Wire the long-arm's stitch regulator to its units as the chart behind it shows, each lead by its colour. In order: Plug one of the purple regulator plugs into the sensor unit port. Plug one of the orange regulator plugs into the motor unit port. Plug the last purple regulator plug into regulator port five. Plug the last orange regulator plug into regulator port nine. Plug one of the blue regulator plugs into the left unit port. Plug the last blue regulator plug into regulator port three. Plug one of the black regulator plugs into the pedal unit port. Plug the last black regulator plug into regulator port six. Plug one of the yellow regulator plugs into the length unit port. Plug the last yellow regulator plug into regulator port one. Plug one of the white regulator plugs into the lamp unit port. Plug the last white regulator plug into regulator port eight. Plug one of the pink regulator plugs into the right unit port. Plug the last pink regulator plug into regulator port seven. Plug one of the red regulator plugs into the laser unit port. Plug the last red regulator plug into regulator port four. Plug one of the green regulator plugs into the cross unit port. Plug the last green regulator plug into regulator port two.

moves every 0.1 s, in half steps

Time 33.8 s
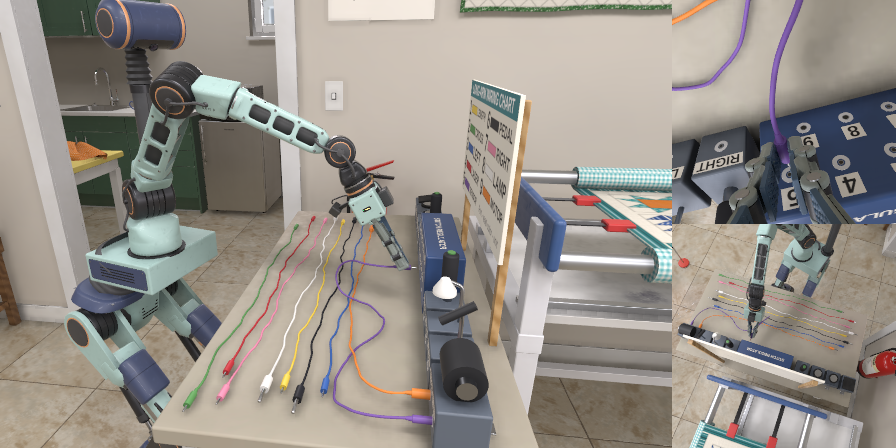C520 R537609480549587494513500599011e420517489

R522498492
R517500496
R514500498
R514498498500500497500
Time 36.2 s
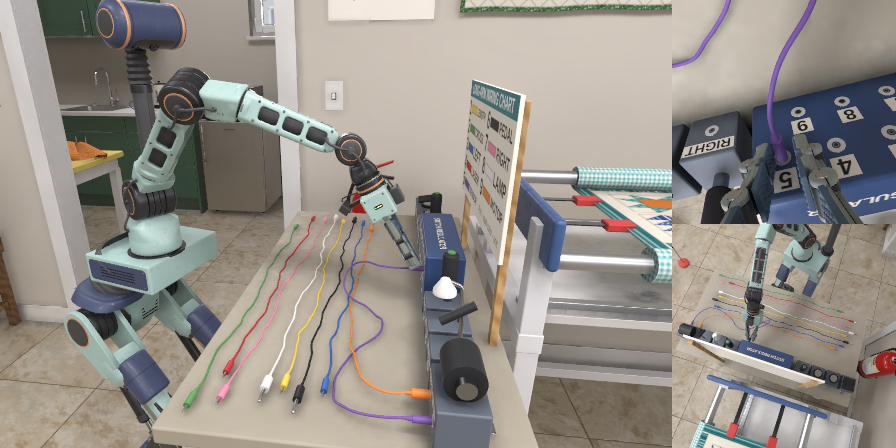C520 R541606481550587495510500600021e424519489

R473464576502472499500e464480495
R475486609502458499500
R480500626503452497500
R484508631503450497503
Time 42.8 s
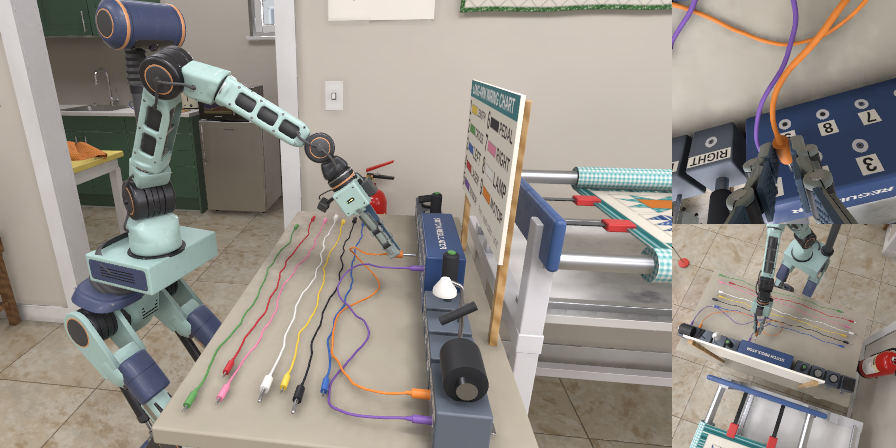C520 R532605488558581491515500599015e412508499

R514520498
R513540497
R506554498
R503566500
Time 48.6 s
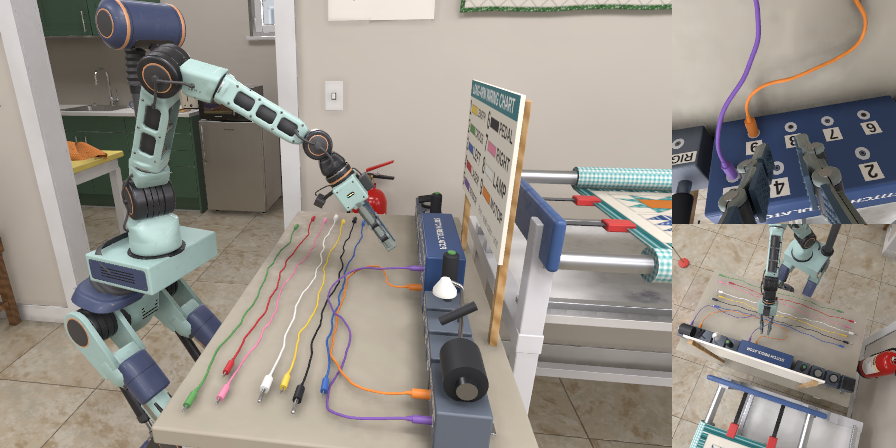C520 R530604498558581498502501600024e411507499

R484500631500452503500
R489510631500452503500e512514477
R492514631498452504500e525522473
R494514630498452504500
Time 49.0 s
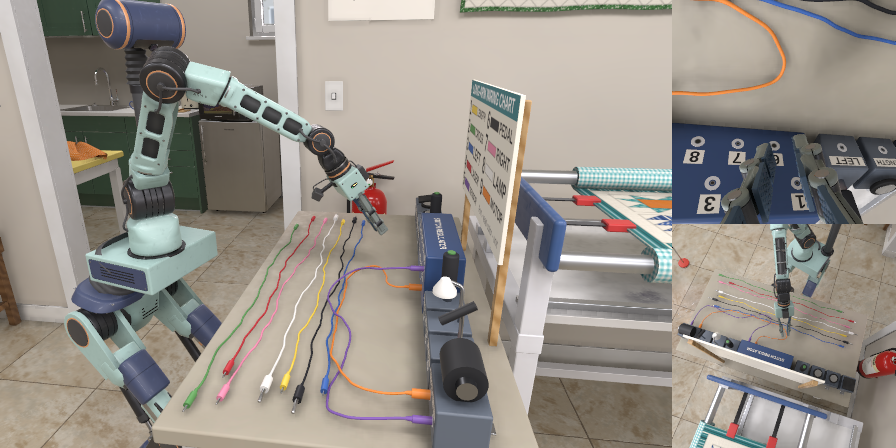C520 R527605529552583519463503593021e412509496

R495516629500452503500
R494516627500452503500
R494516627500454503500
R494516627500454503500
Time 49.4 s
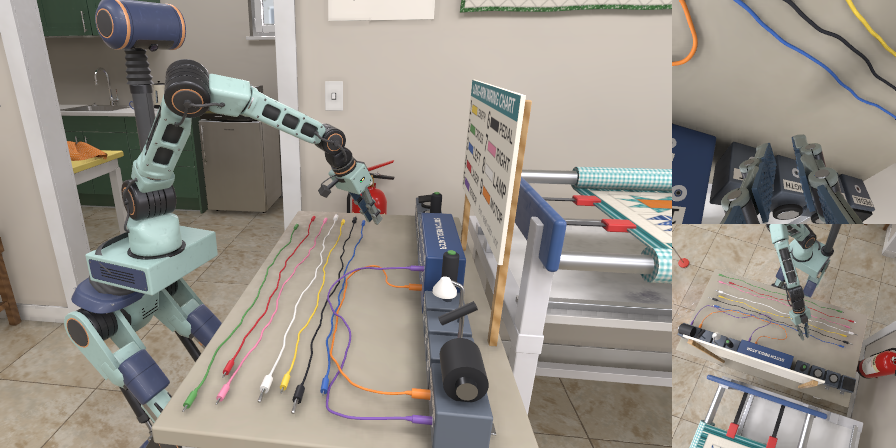C520 R526608553543584533436502577021e423516494

R494516627500454503500
R493518626500454503500
R494516624498454501500
R495518626498454501500e578562538
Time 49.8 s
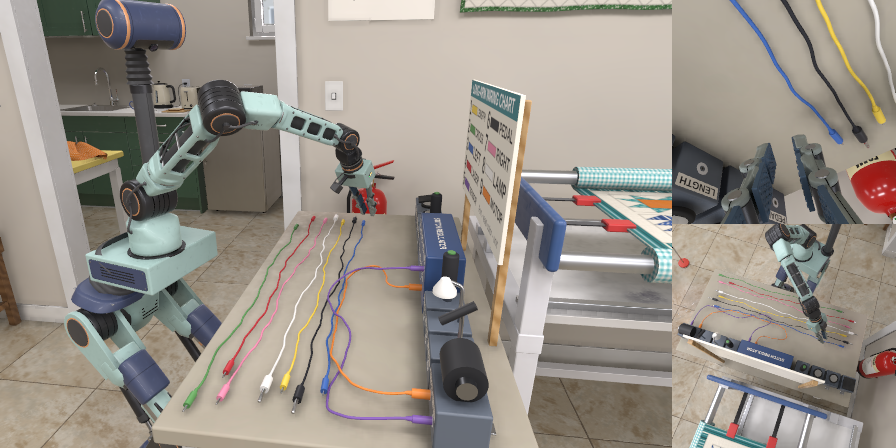C520 R524612584525586545411501546021e439527498

R494518624497456503500e577566549
R495520613498460501500e568562557
R494520600501464502500
R496520572501474502500
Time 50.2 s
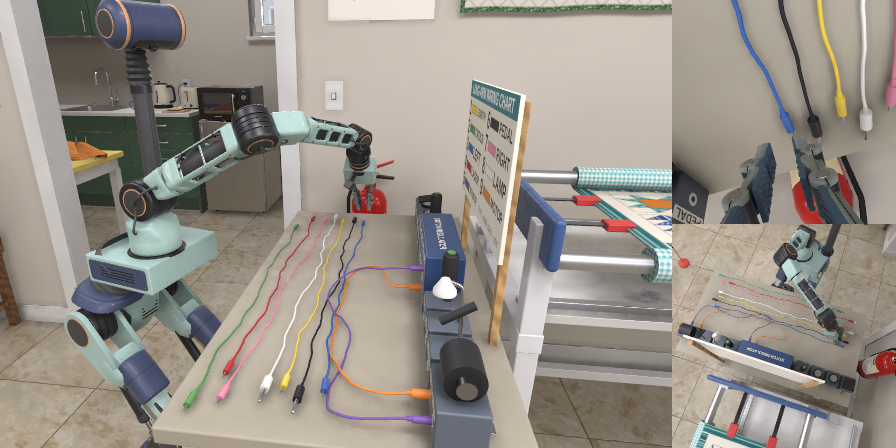C520 R523616606511587549402500522021e454540510

R498518547500484500500
R500510521500492500500
hold
hold
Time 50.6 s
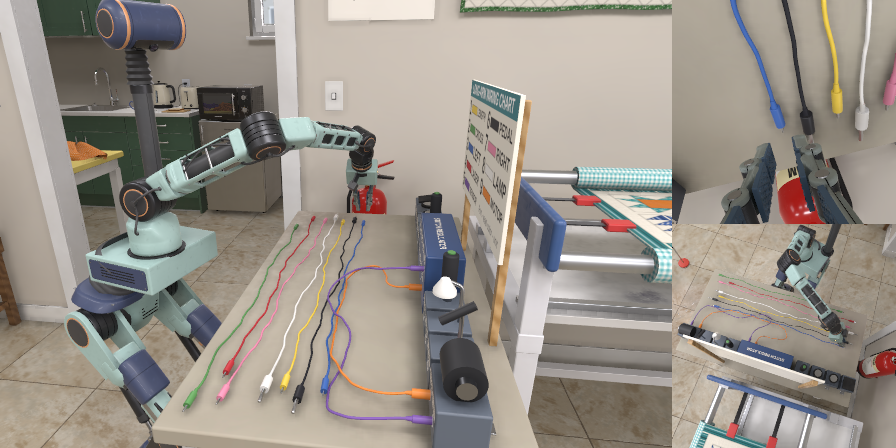C520 R523619612506587550401499513021e457545516

hold
R498500501
R498502501
R500514503
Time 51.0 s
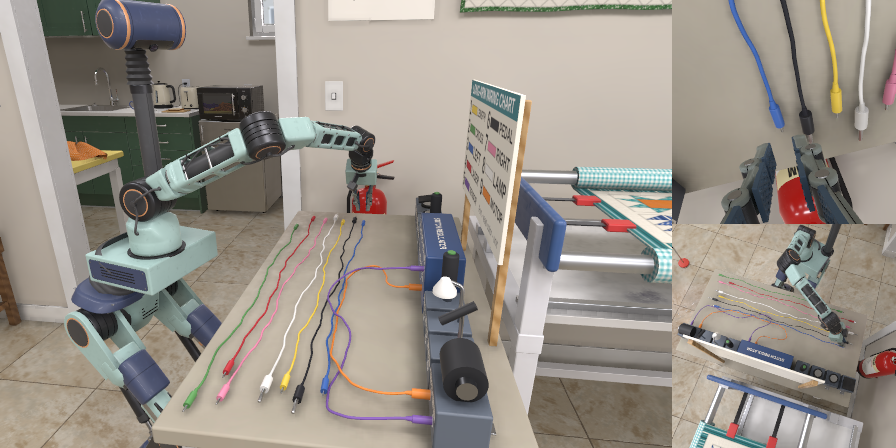C520 R522619612507587550401500514021e457544515

R502528506
R502544506499500498500
R503550503
R501542502
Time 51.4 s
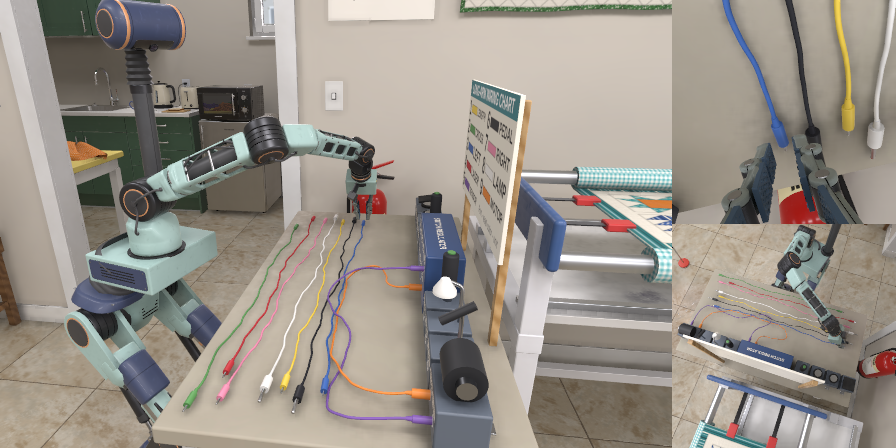C520 R523629613507587549401500514021e459548516

R502530499
R500520500
R500512500
R500506500
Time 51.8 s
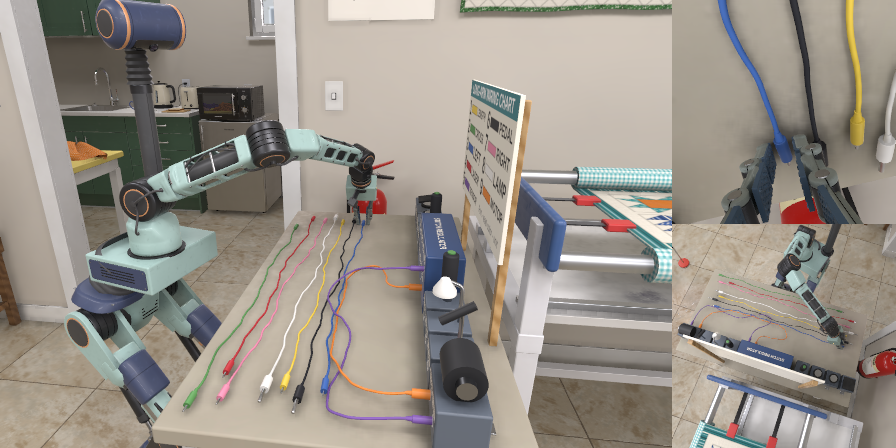C520 R523632613507587549401500514021e460550517

hold
R500500500500500500479
hold
hold
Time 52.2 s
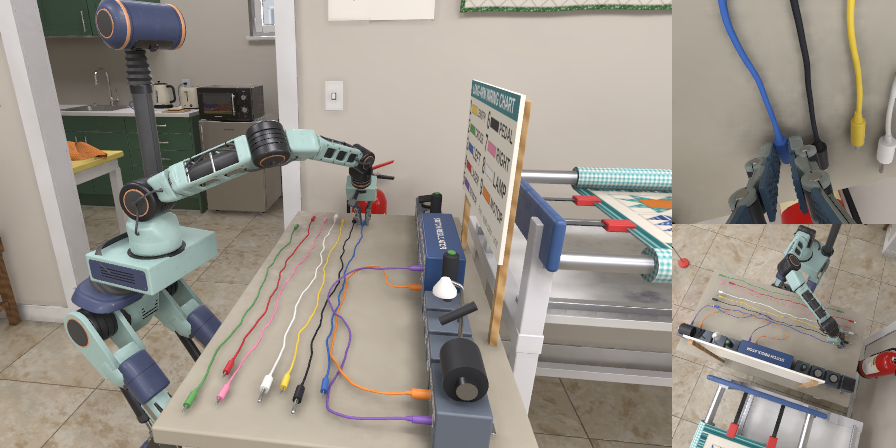C520 R523633613507587549401500514012e460550516

hold
hold
hold
hold
hold
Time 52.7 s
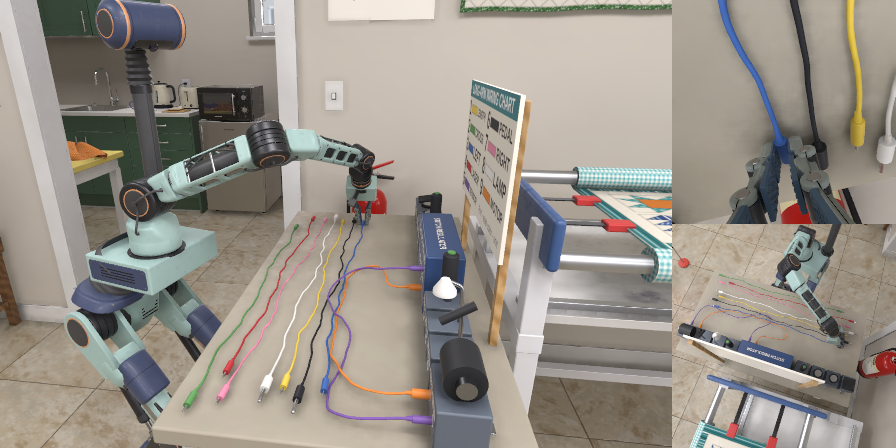C520 R523633613507587549401500514011e460550517

R499474498500504500500
R499448496500510500500
R502442477500528500500
R506452458500544500500
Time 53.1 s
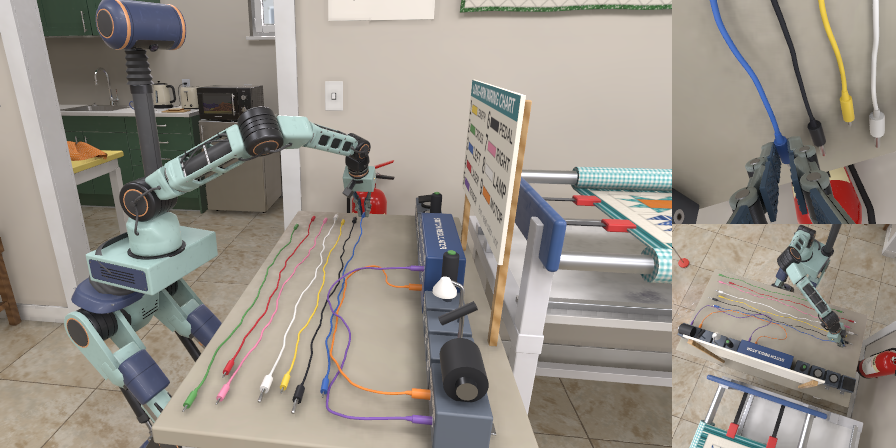C520 R523623610514587548404500528011e456542516

R511464445501552502500e450430482
R514478440501552502500e452436494
R517488440500552500500e454440508
R518490442498552501500
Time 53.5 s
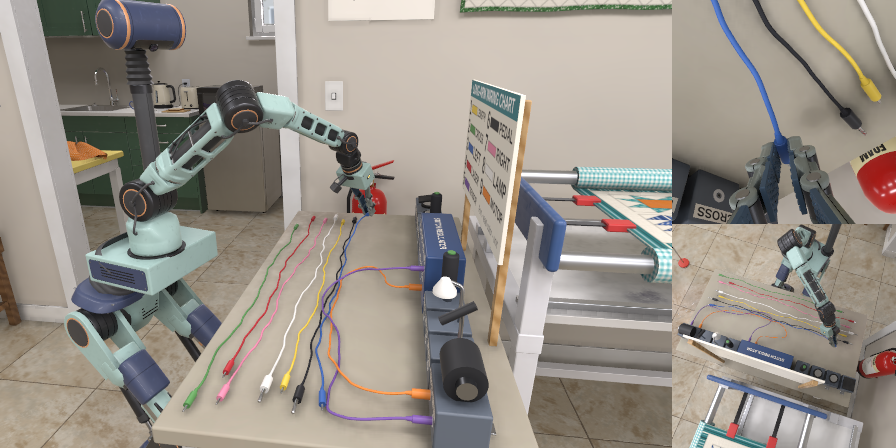C520 R526618597531587539422500563011e445527514

R518494445498552501500
R521498445498552501500
R521498445499552498500
R524498445499552498500
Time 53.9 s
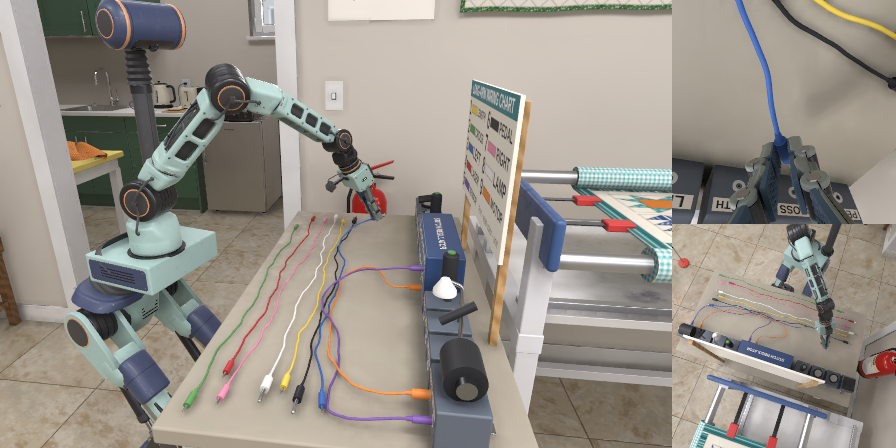C520 R531618585544587524452500588011e437518522

R525500446498552501500
R528502449498552501500
R529506451500554500500
R529508451500552500500
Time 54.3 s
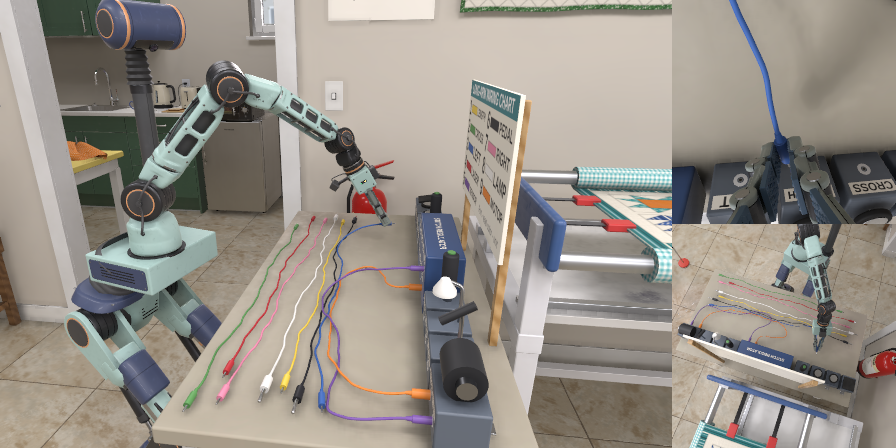C520 R537619574548587505490500600011e435516532

R533518453500546500500
R531526457499538498500
R525532468499524498500
R517530480
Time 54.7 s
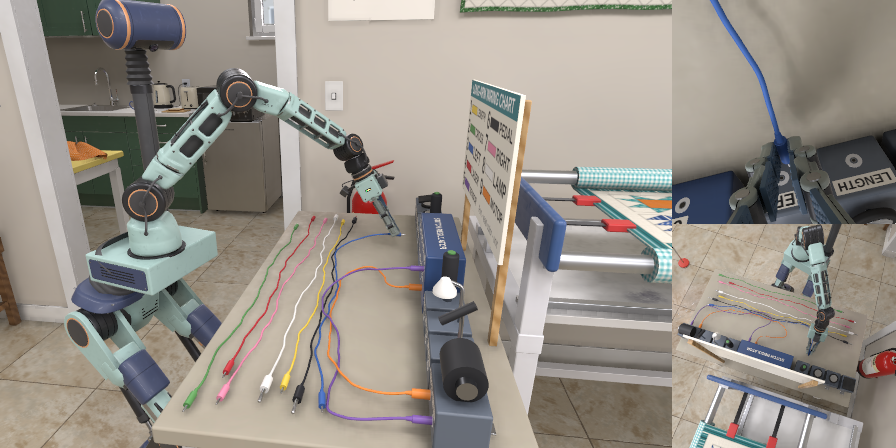C520 R543624566548587493513500599011e439520538

R508520491
hold
hold
hold
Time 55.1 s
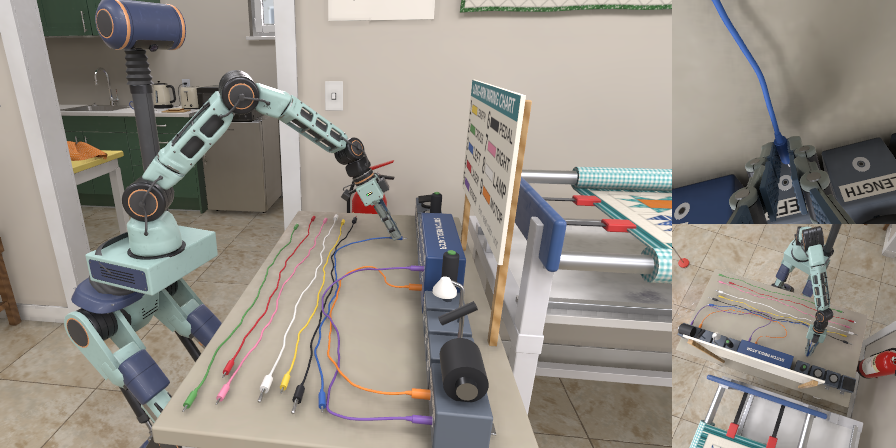C520 R544626565549587493514500599011e440521538

R511502491
R520502483
R525500481
R525498486
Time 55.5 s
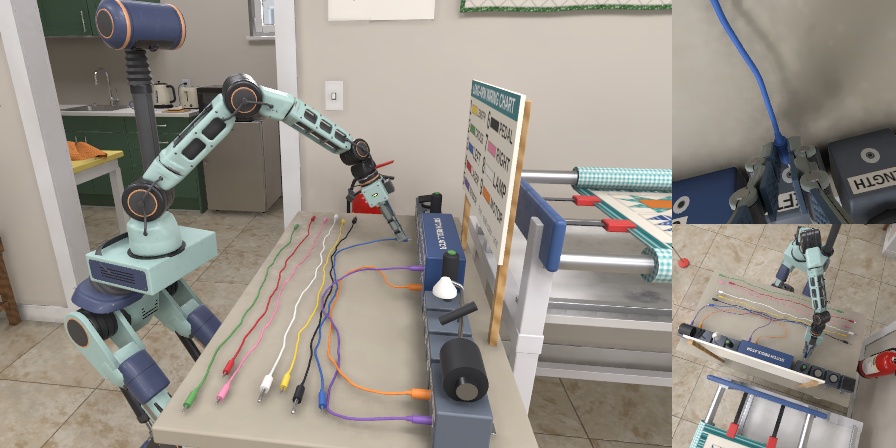C520 R548626562548587493514500599011e442523537

R522500492
R516502497
R514498498
R516498497
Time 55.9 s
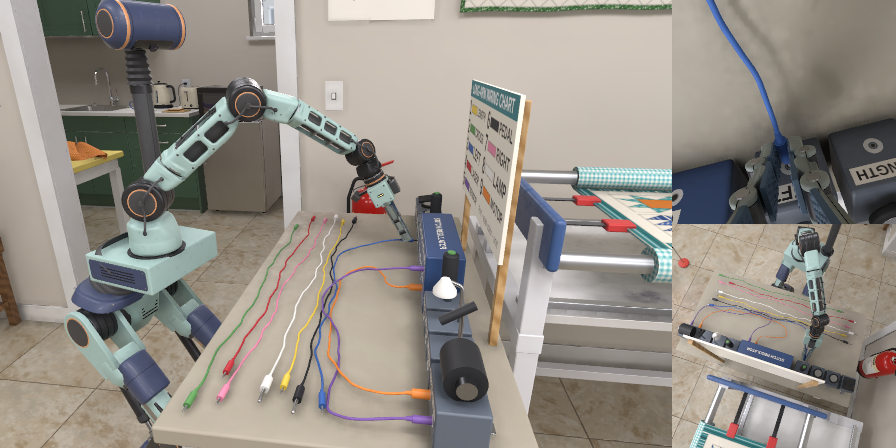C520 R551627561549587493514500599011e445525536

R519500497
R523498496500500497500
R527498495
R529496494500500494500
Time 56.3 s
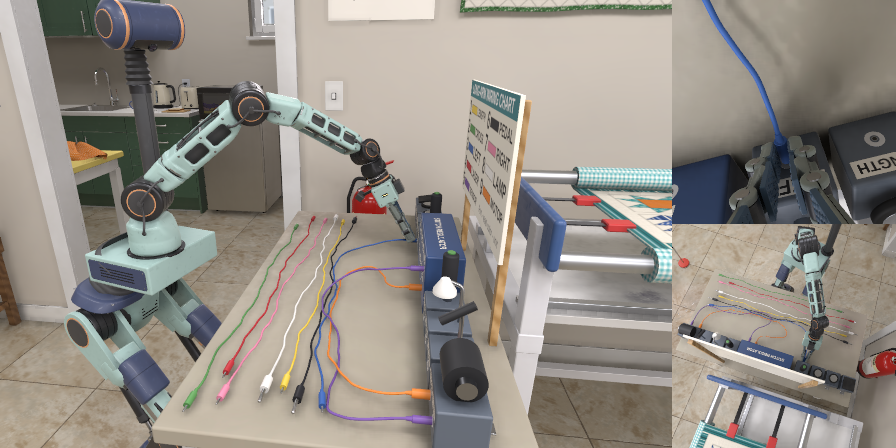C520 R554627561548588493514500599011e447528536

R527496495
hold
hold
R509498498500500494500e498496494
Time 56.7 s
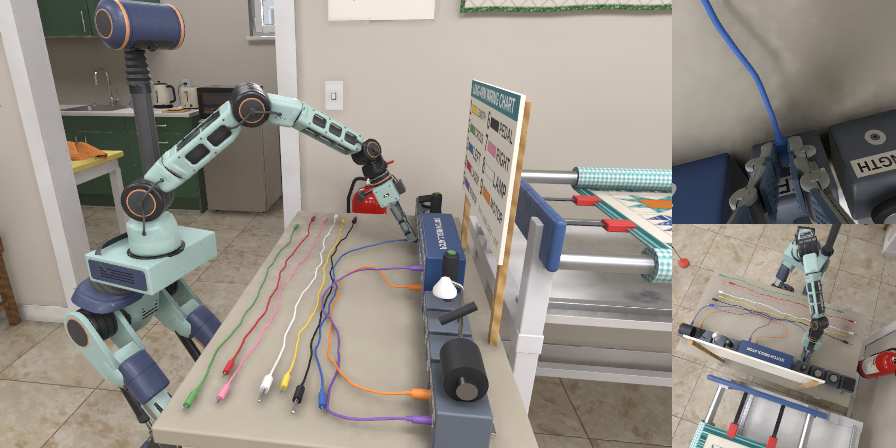C520 R555627560548588493514500599011e447528536

R498500501500500497500
R496500501
hold
hold
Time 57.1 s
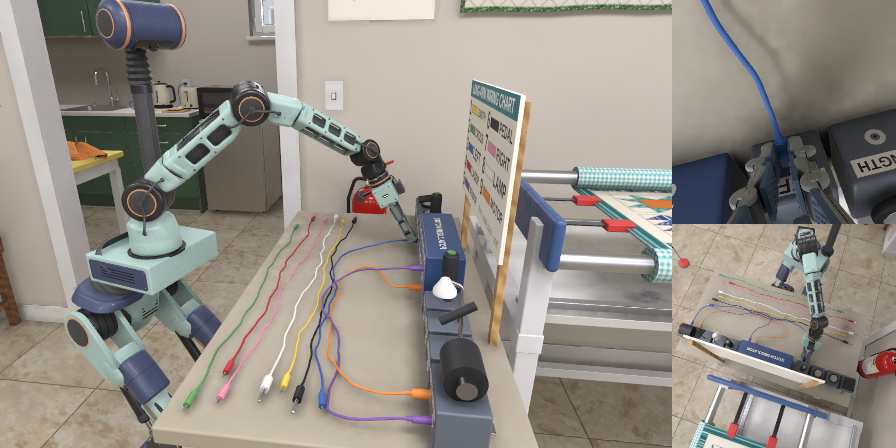C520 R555627560549587493514500599011e447527535

R497500500500500500510
hold
hold
hold
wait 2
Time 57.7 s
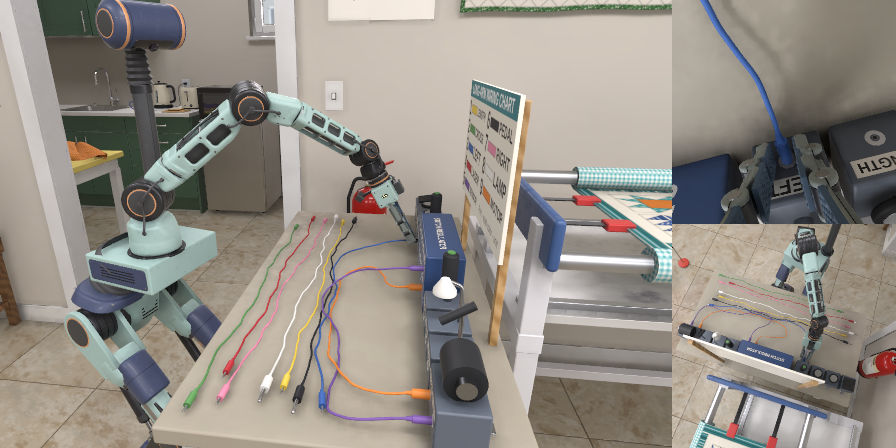C520 R554627560549587493514500599021e447527535

R488474495500504500500
R474446485500508500500
R459428456500516500500
R453432422500526500500
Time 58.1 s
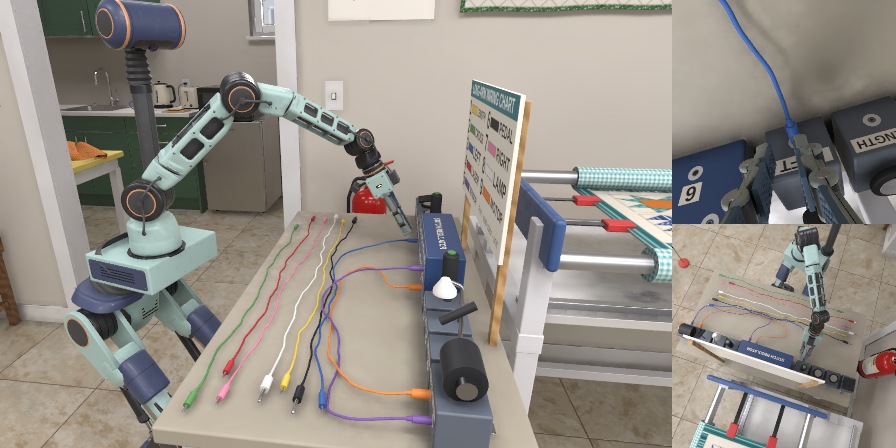C520 R549617556548587490520500598021e440520534

R453440397500530500500
R454454389500530503500
R456470382500530503500
R455478378498532501500
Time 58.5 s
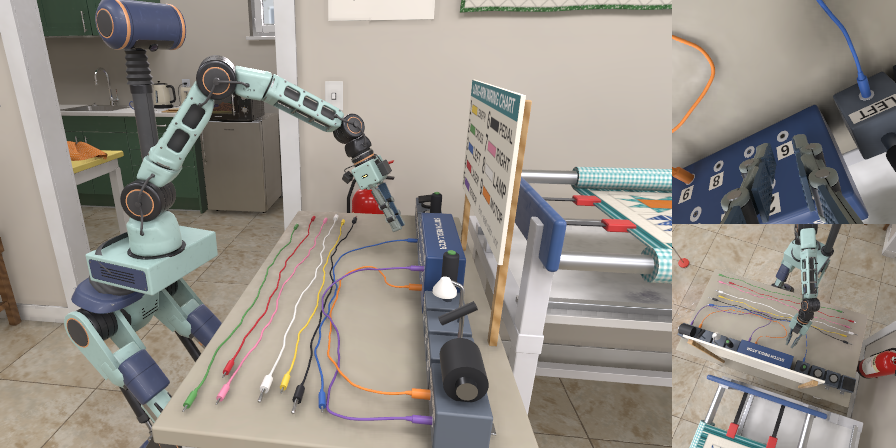C520 R539607533545587480541500591021e429511529

R456484379498530501500
R456488379500530500500
R456492379500530500500
R455494378498530501500e479490473
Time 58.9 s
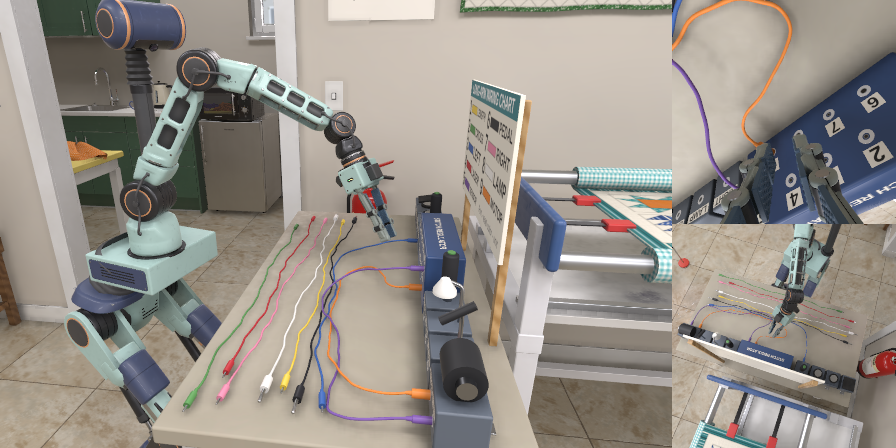C520 R530604506540587470561499580021e421507524

R456498379498530501500
R456498376500530500500
R456500379500530500500
R455504378498530501500
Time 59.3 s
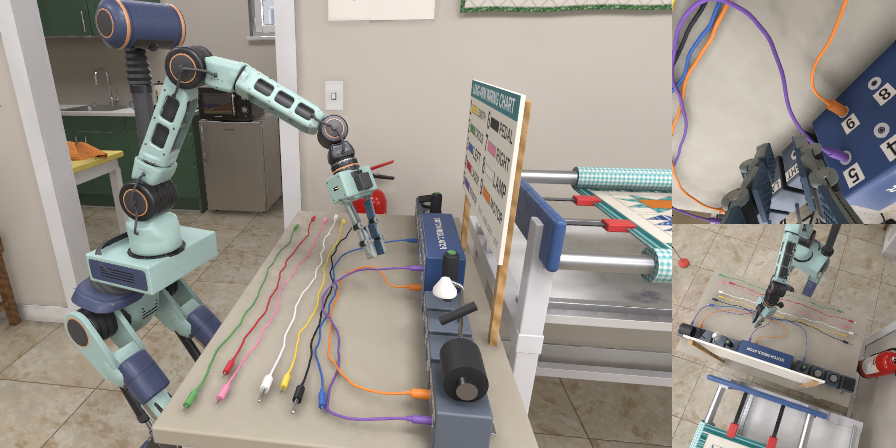C520 R520603480532587462577499564021e418506518

R455506378498530501500
R456506379500530500500
R455508378500530500500
R456512379498530501500
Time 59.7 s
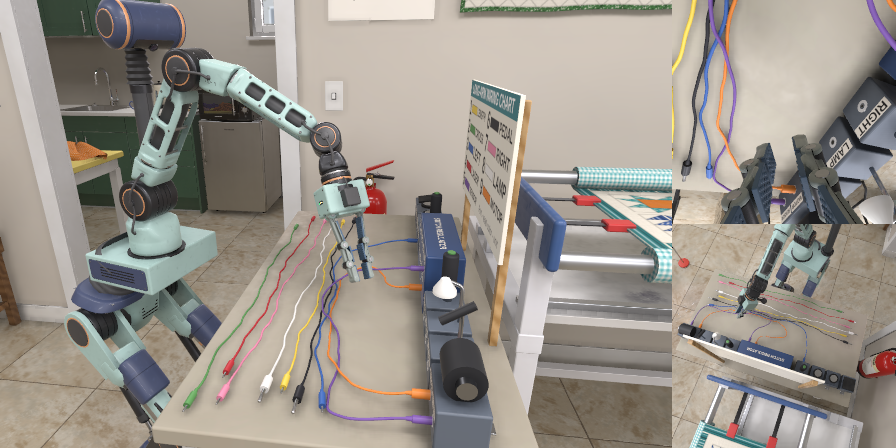C520 R511605453523587456589500545021e419507512

R456518379497530500500
R456522379499530498500
R456528382499530498500e522530449
R458534385498530501500
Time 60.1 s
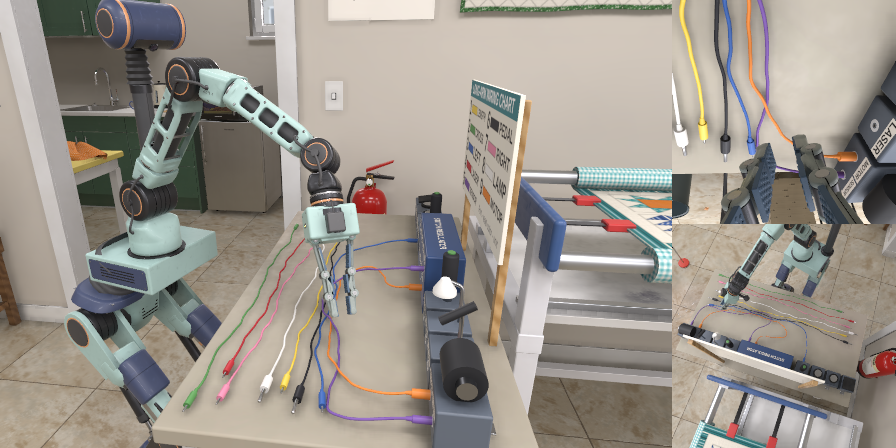C520 R501610427512587452597500524021e424513503

R463538397498526501500
R468538411499522498500
R476534436499516498500
R486528459499510498500
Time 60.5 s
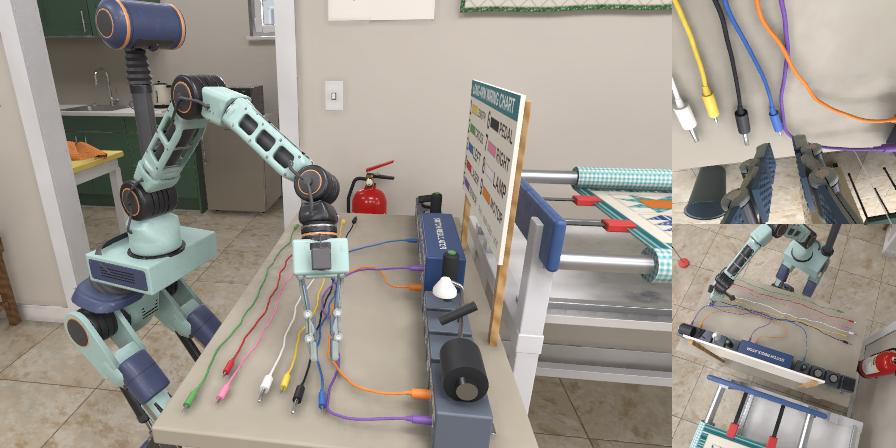C520 R494618408503587451600500507021e429521493

R494516481
R498504494497502500500
hold
hold
